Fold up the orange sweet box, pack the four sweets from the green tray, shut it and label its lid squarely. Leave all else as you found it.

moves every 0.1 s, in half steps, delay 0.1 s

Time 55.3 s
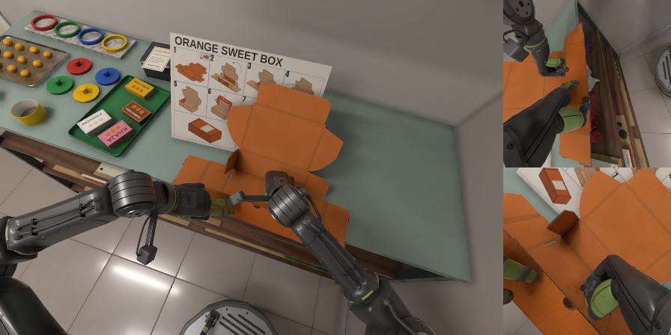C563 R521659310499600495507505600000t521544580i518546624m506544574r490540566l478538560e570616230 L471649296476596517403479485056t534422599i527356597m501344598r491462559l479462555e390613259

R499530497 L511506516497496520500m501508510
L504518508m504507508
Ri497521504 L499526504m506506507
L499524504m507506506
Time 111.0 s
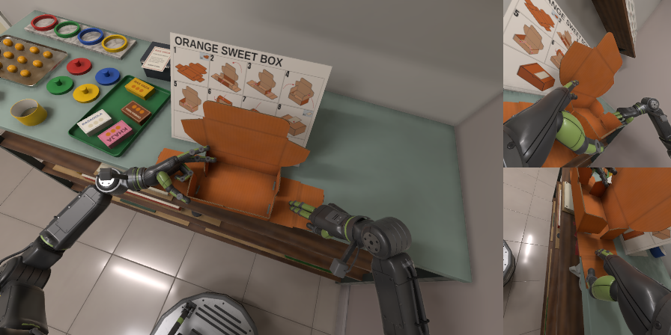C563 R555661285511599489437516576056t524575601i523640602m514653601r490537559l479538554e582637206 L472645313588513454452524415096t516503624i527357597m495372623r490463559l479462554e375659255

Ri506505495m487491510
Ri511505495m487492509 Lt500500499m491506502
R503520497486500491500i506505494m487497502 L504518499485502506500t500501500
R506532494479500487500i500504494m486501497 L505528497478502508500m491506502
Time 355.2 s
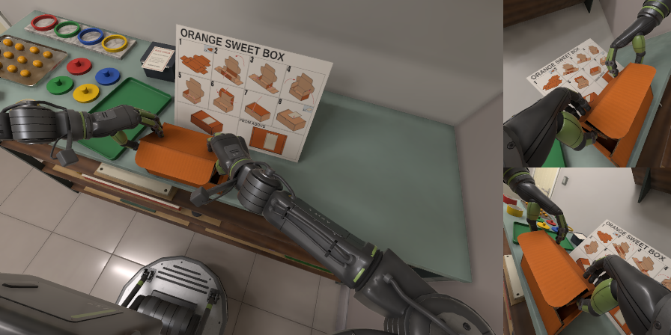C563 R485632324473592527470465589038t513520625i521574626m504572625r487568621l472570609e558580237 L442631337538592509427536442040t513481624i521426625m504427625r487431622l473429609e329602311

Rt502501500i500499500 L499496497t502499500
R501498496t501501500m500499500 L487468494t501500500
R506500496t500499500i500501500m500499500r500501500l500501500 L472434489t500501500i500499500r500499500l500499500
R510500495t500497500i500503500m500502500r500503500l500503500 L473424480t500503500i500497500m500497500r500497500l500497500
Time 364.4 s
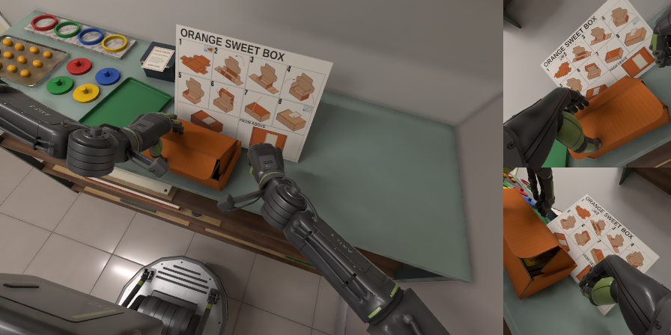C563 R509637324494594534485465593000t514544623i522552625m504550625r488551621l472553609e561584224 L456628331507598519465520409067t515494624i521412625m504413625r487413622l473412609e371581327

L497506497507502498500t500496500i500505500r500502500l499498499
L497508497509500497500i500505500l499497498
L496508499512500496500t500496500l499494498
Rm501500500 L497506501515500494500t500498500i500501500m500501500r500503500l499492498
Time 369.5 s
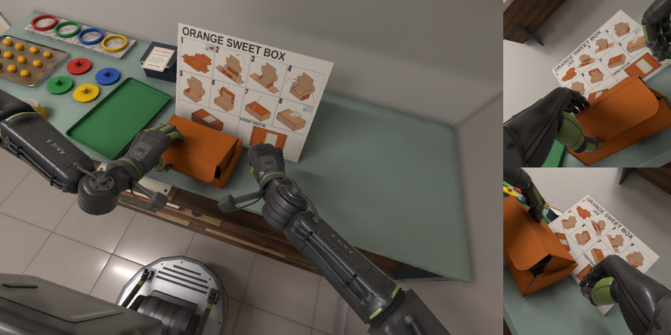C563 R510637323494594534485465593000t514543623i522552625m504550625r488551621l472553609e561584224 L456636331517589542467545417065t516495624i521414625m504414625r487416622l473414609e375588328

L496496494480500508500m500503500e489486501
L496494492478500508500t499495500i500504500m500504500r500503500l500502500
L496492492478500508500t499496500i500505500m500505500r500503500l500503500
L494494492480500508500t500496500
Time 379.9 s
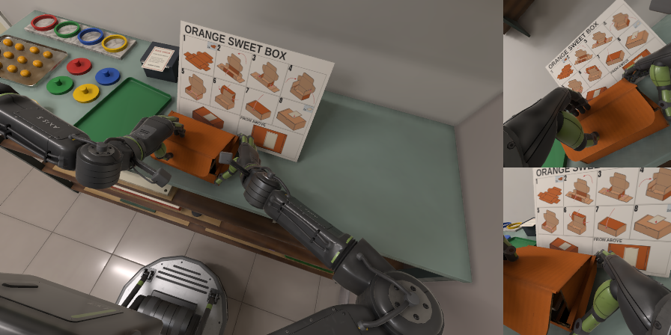C563 R490652335440576524537499593096t514468610i521630607m504627610r487625610l471620590e557595244 L457632334511595530465532412047t515484624i521423625m504423625r487421622l473420609e372583328

Rl501499501
Ri500492505
Rt502506504r500499501l500499501
hold
R496500499498500499500
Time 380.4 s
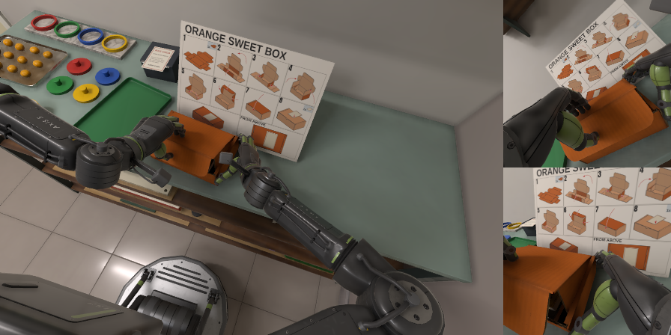C563 R490652335440577524537499593096t514470612i521628608m504624612r487623612l471618591e557595244 L457632334511595530465532412047t515484624i521423625m504423625r487421622l473420609e372583328

Rm500499501r500499500
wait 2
Rt501502502i499496503
Rt500501500i500499500m500501499
Rt500498498i500501499m500503498r500503498l499502498
Rt500498497m500504497r500504497l499503497
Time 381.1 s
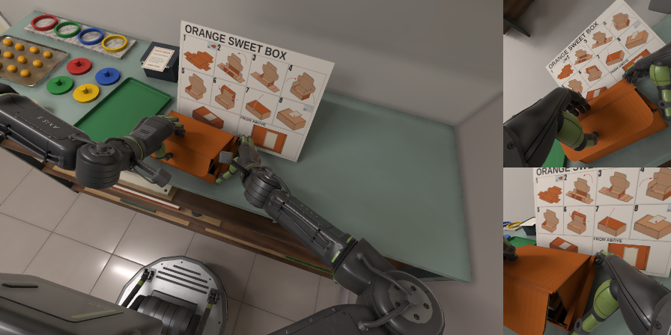C563 R490652335441577524537500593096t514470612i521628608m504623613r487621612l471618591e557595244 L457632334511595530465532412047t515484624i521423625m504423625r487421622l473420609e372583328

Rr500503498 Lt502499501
Rt501499499
hold
R498498499
R497498501
Ri500499501
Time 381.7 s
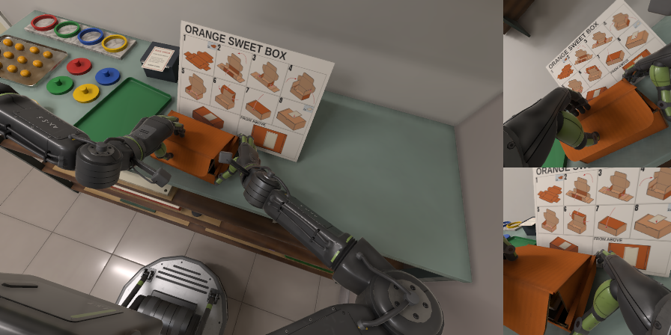C563 R490652335441577524537500593096t514468609i521630607m504627610r487625609l470621588e557595244 L457632334511595530465532412047t515484625i521423625m504423625r487421622l473420609e372583328

R497498501 Lt501498499
R493498502i501498501
R489500503500502500500
R487500502
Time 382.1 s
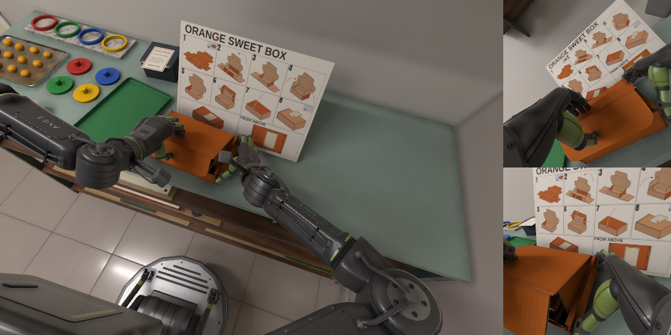C563 R490652335441577524538500593096t513467609i521629607m504627610r487625609l470621588e557595244 L457632334511595530465532412046t515484624i521423625m504423625r487421622l473420609e372583328

R485500501500502500500 Lt501499500
R484500503
R487500502500502500500
R492500499 Lt501500500
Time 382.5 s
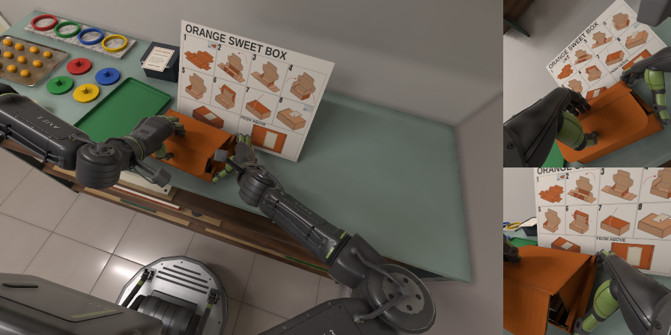C563 R487652336441576525539500592096t513467609i522629607m504627610r487625609l470621588e556596246 L457632334511595530465532412046t515484624i521423625m504423625r487421622l473420609e372583328

Rt502501501i500499502
hold
Rt502502501
Rt502503504i499500500m500497504r500495504l501496504
hold
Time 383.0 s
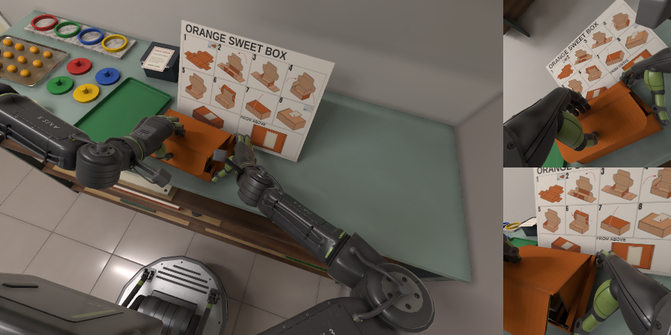C563 R487652336441576525539500592096t513467609i522630608m504627610r487625609l470621588e556597247 L457632334511595530465532412047t515484624i521423625m504423625r487421622l473420609e372583328

R494500498m500496504
Rt502501501m500495504
Rt502504502i500496503m500498500r500501499
Rt501505502i500495503
Rt501506504i500495504m500498501r500499500
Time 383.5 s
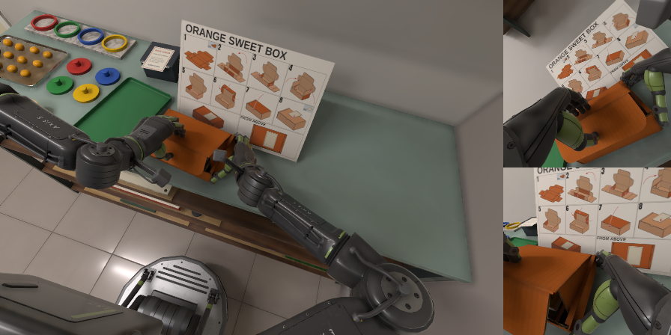C563 R487652336441577525539500592096t514467611i521630607m504624615r487620613l471617592e556597247 L457632334511595530465532412047t515484624i521423625m504423625r487421622l473420609e372583328

Ri500496503r500499501 Lt500500501
R494498498m500498501
hold
Rt501504502
R495500496
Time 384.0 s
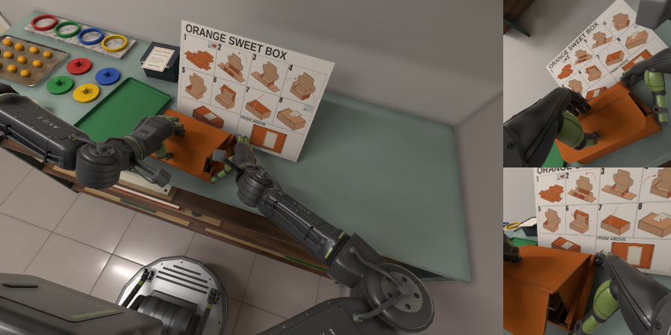C563 R487652336441577525539500592096t514469612i520629608m504622615r487620614l471617592e556597247 L457632334511595530465532412047t515485625i521423625m504423625r487421622l473420609e372583328

Lt501499499
hold
R494498498
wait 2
R494500492501498498500 L499498491501498498500
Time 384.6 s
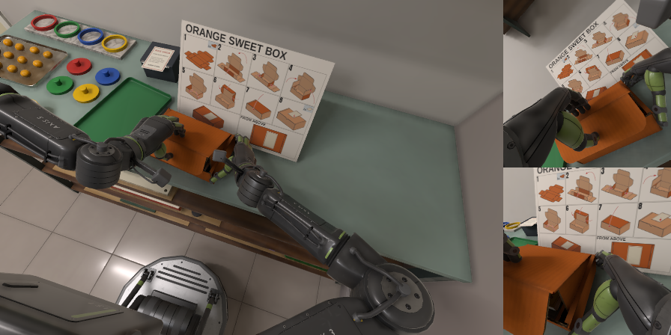C563 R487652336441577525539500592096t514470612i521629608m504622615r487620614l471617592e556597246 L457632334511595530465532412047t515485624i521423625m504423625r487421622l473420609e372583328

R496500486501496498500 L499498483501494498500
R497498482500494500500i500495503 L499498477500494500500
R499498483500494500500t501503502i500495503 L499498477500494500500t501499500
R499498485500494500500t501504503i500495503m500499501l500499501 L501498479500494500500
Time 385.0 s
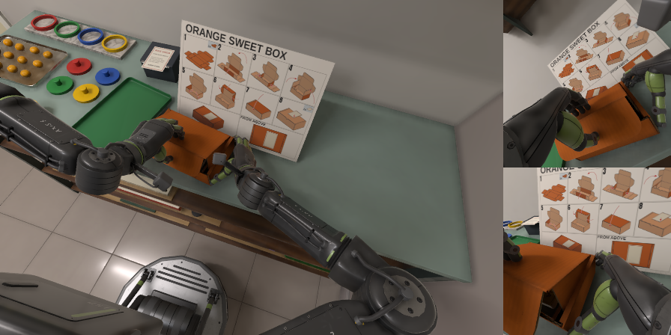C563 R487652334440577524537500593096t515473614i520627609m504621615r487620614l471617592e557597245 L457632332511595530468532411047t515484624i521423625m504422625r487421622l473420609e375583328

R499498485500494500500t500504503 L501500479500494500500
R498498487500494500500t500505502i500495503m500498501r500499501e502490494 L500500481500496500500
Rt500506502i500495503m500497501r500498501l501498502e500492500 Lm500501500
Rt500507503i500494504m500496502r500497502 Lm500502500
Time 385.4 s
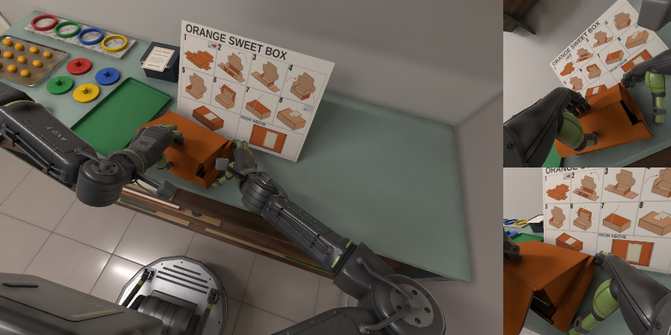C563 R487652331439577521533500594096t515478617i520624611m504620616r487620614l471616593e558595242 L458631327510595531471532410047t515484624i521423625m504421625r487421622l473420609e380584328

Rt500507503i501493504m500496502l500498502 L496498499
R497498495t500506502i501493504m500497502r500498501l500498502 L497498495500498500500t500499501
R497500491500498500500t500506502i500493504m500497502r500498501 L499500489500496500500
Rt500488495i500500501m500504499r500501500l500501499 L501500490
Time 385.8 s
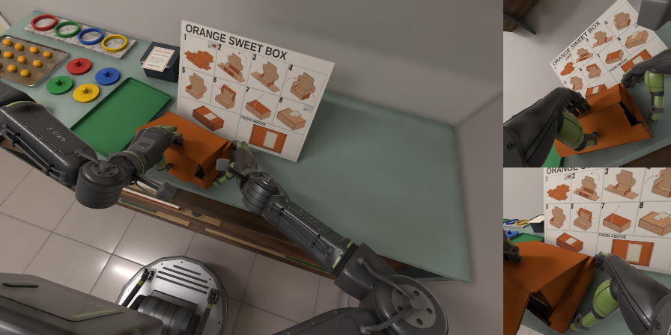C563 R488652330439577521533500595096t515486620i521620614m504616618r488617616l472614595e558595242 L458631327509595531472532410047t515484624i521423625m504422625r487421622l473420609e380584328

R497500495501498498500i501500502r500504498l500503497
hold
Rt500496498l500503497 Lm500502500
Rr500501499
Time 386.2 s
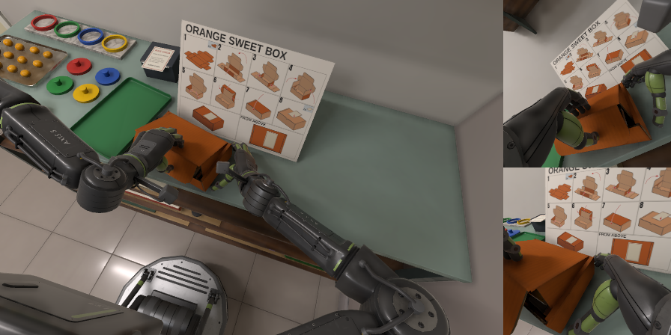C563 R488653329439577521532500595096t515475616i521622615m504620617r488620614l472614595e558595241 L458632326509595531473532409047t514484625i521423625m504422625r487421622l473420609e382584328

R508484496i501496502 Lt501499499
R525468489497498495500
R528456492496496486500i500497501
R518450504495494477500i499500500 Lt501500500
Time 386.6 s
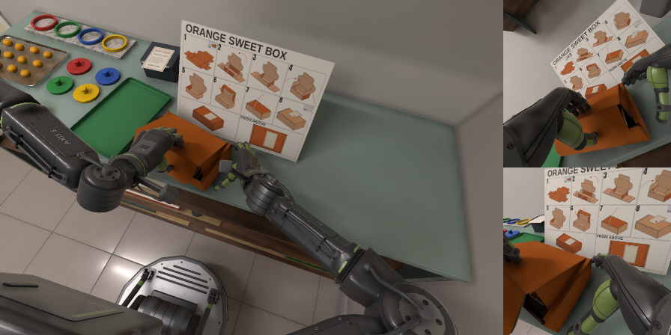C563 R490650329440578520531500595096t515474615i522618617m504620617r487620613l473614595e559592239 L458632326509595531473532409046t515484624i521423625m504423625r487421622l473420609e382584328

R509448509491492472500i499501499
R505450510489492469500e487442527
R502462507494496479500i500501499e487456521
R499482502499498491500e492482510 Lm499500500
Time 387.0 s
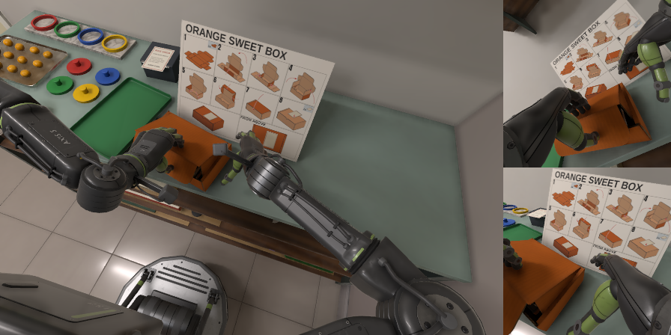C563 R494640330456589512526500597096t515474615i521618616m504620617r487620613l473614595e557581242 L458632326509595531473532409046t515484624i521423625m504423625r487421622l473420609e382584328

hold
hold
Lm500499500
R498498499t500501500i500499501 Lm501499500
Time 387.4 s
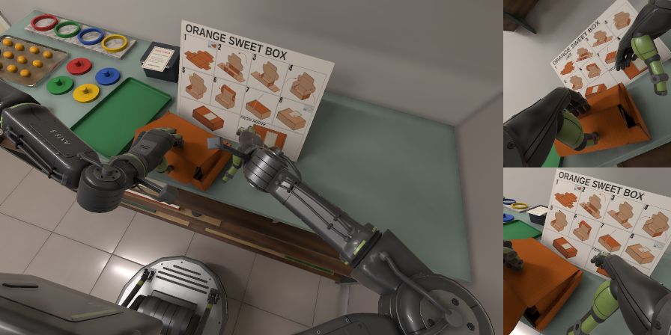C563 R495638330459591511525500597096t515474615i521619616m504620617r487621613l473614595e556578243 L458632326509595531473532409047t515484624i521423625m503423625r487421622l473420609e382584328

Rt500504503i500496504m500497502r500498501
Rt501507505i500492506m500493505r500495504l499500500
Rt500511507i500486508m500490507r500490506l499496504
Rt502510505i500491504m500489506r500493505l499492506
Rt500507503i500494503r500492504l500493505
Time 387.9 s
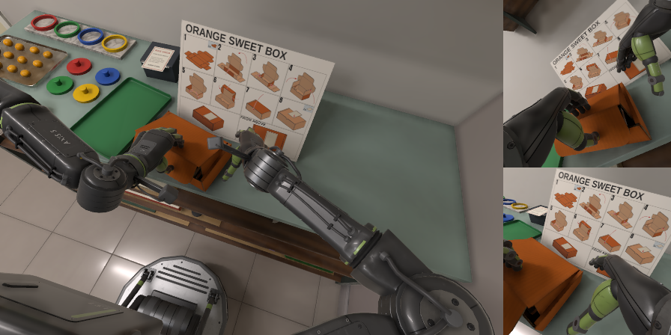C563 R495638330459591511525500597096t516481620i521612622m504614621r488615617l472612597e557578243 L458632326509595531473532409047t515484624i521423625m504422625r487421622l473420609e382584328

Rr500495503 Lt499500500
Rm500499501r500496502
Rl500499501
Rt500504501i500494501m500494500r500494500l500496502 Lt500505500i500495500m500495500r500495500l500495500
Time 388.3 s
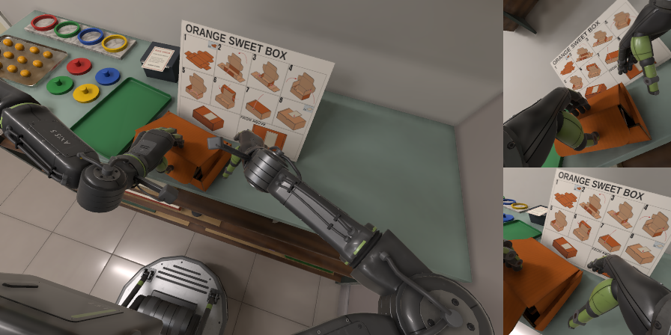C563 R495638330459591511525500597096t515488623i521605624m504606625r488608621l472605602e557578243 L458632326509595531473532409047t515484624i521423625m504422625r487421622l473420609e382584328

R494494506501490490500t500516501i500485501m500488500r500488500l500491505 L497498497498504499500t500507500i500493500m500494500r500494500l501496500
R489488513504478480500i500486501m500488500r500488500l500490505 L497498497496510501500t500508500l500496500
R486486516506474477500t499512500i500489500m500488500r500488500l500489504 L499498497495512503500t500505500l500498500
R488488517506474477500t499511500i500489500m500488500r500488500l500489503 L499498497495512503500t500501500m500499500
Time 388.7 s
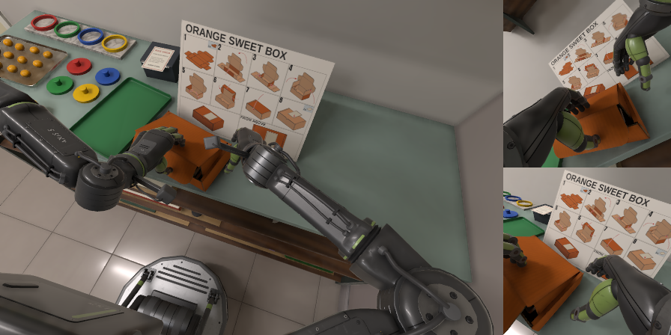C563 R494637332465593509517497598078t516501625i521592626m504596625r488596622l472596607e555577245 L458632325510595529470530410059t515490624i521416625m504417625r487416622l473415609e380584328

R489488515505472478500t500511500i500489500m500488500r500488500 L499498497495512503500t500499500l500499500
R489486515506472477500t500505500i500496500m500494500r500490500l500495500 L499496496495512503500
R489486515506474477500t500503500i500497500m500495500r500495500l500496500 L499496496496512501500
R489486515506474477500m500499500r500497500 L499498497496512501500
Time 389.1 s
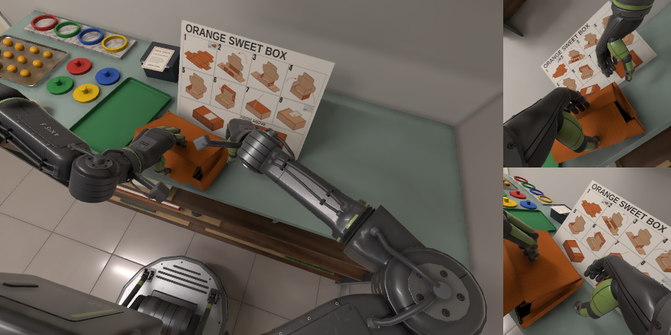C563 R493635336480598507495492600054t515513624i521580626m504582625r488582622l472585609e552573250 L459632325510597524461526412061t515491624i521416625m504416625r487416622l473413609e376584328

R487488515506472477500t501513499i500492499m500497500l500498500e482476523 L499498497493512502500
R487488515506474477500t500503500i500498500m500499500 L499498497495510503500
R487488515506474477500t501513498i500493499m500494499 L497498497497508501500
R489490515505472478500t500495500i500503500m500499500
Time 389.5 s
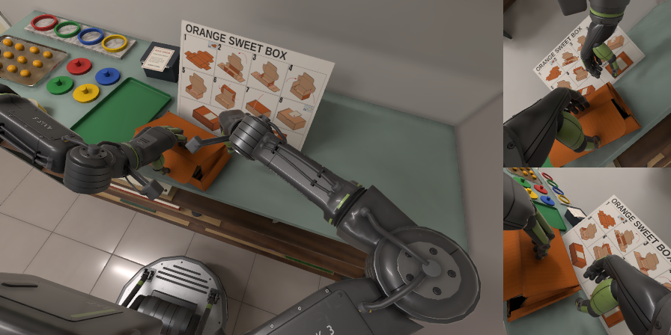C563 R491632339496600509473491596043t515520624i521575625m504580625r488579622l472581609e549568255 L459631324510598519453522415061t515491624i521416625m504416625r487416622l473413609e373583328

R487490515505472478500
R489490515505472478500
R486494516505472478500
R486496516505472478500
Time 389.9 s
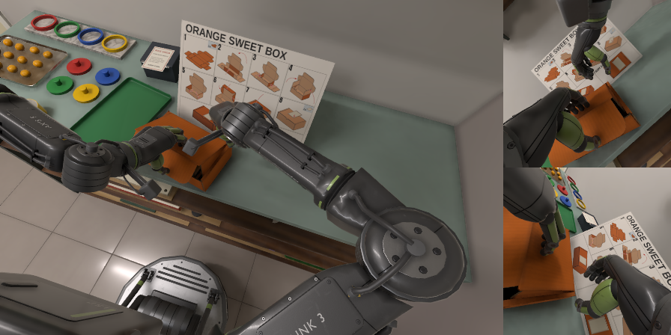C563 R490631343510599513451494587047t515516624i521578625m504579625r488579622l472581609e545566259 L459631324511598519451522415061t515491624i521415625m504415625r487416622l473413609e372583328

R484500518506470481500 Lm500501500
R482506522506468483500
R478520527504468489500e481516532
R475530530502468494500e482528534 Lm500502500
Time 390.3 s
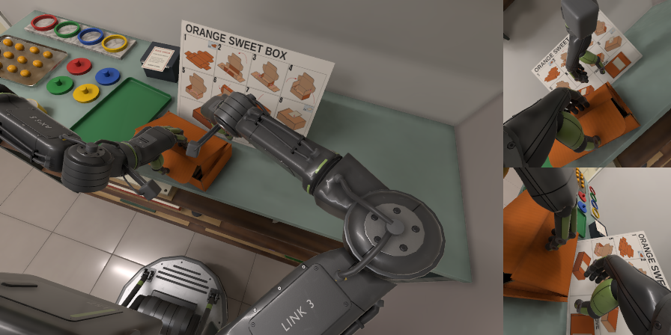C563 R487631348521596520432499573048t515515624i521578625m504579625r488579622l472581609e541566265 L459631324511598519451522415061t515491624i521415625m504415625r487416622l473413609e372583328

R479534525501474498500e486532529
R486530516502484501500
R493526508502492501500
R499524504 Lm499502500
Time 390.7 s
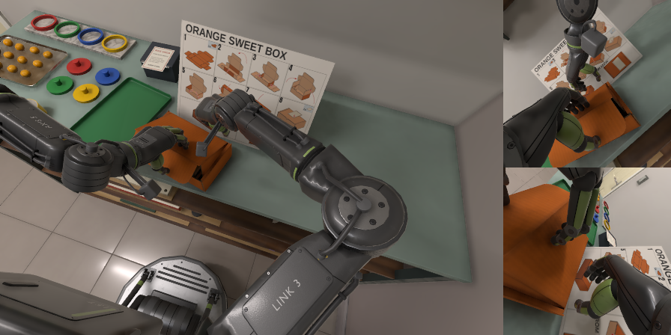C563 R483639354518595524419500559048t515515624i521578625m504579625r488579622l472581609e538572271 L459631324511598519451522415061t515491624i521415625m504415625r487416622l473413609e372584328

R499524502
R499522502
R498514499
Lm500502499
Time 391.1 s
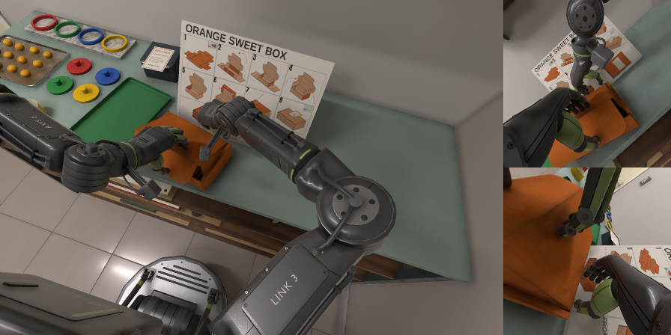C563 R483644355518595525419500558048t515515624i521578625m504579625r488579622l472581609e538575272 L459631324511598519451522415061t515491624i521415625m504415625r487416622l473413609e372584328

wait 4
Lm501502500
R501496498
Lm501502501
hold
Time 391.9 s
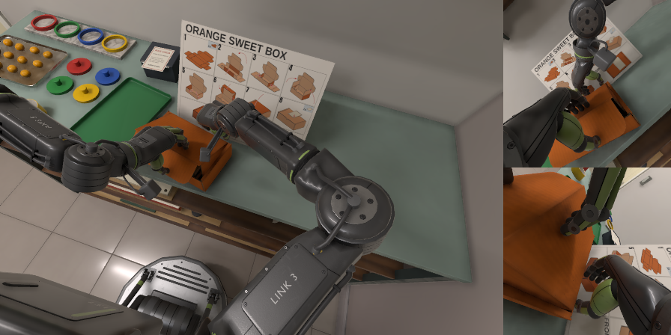C563 R483645355518595525419500558048t515515624i521578625m504579625r488579622l472581609e538576272 L458631324511598519451522415061t515491624i521415625m504416625r487416622l473413609e372584328

hold
R491498501 Lm500501500
R482500503
R480500502
R485498499
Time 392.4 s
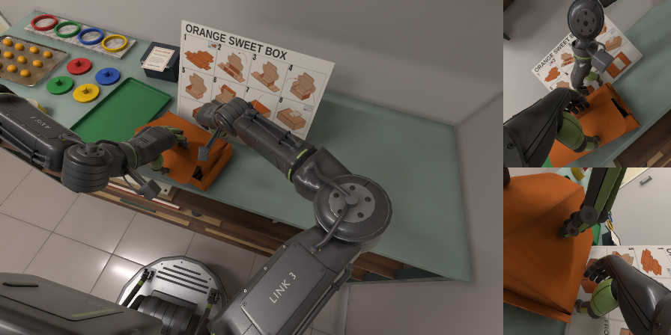C563 R481645355518595525419500558048t515515624i521578625m504579625r488579622l472581609e537576273 L459631324511598519452522415060t515491624i521415625m504416625r487416622l473413609e372584328

R489498496500502500500
R491498495
R492498493
R492498491
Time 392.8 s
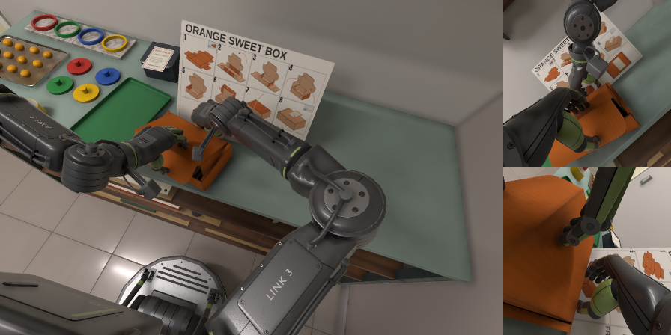C563 R479645355518595525419500559049t514514624i521578625m504579625r488579622l472581609e536575274 L459631324511598519451522415060t515491624i521415625m504416625r487416622l473413609e372584328

R494498492
R496498494 Lm500499500
Ri501501500
Rt503501500 Lt501499500
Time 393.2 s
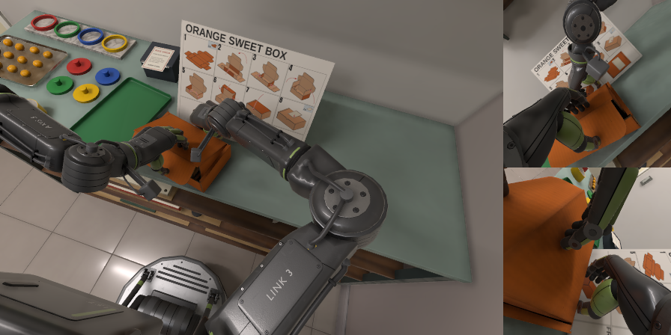C563 R478645354518595525419500559049t513514624i521578625m504579625r488579622l472581609e536575274 L459632324511598519451521415061t515492624i521415625m504417625r487416622l473413609e372584328

L500498500t501498500
Rt503501501 L500500500503500497500
L499504502508500496500
Rt503502501 L497506501510500495500
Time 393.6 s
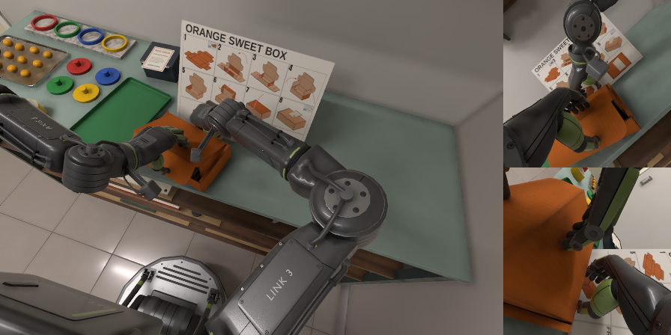C563 R478645354518595525419500559049t514514625i521579625m504579625r488579622l472581609e536575274 L459632324512597520452523416061t515491624i521415625m504416625r487416622l473413609e372584328

Rt504502500 L497506501510502495500
Ri500500501 L497506503508502494500t500498500e496504499
L499506504508500494500
L501502504
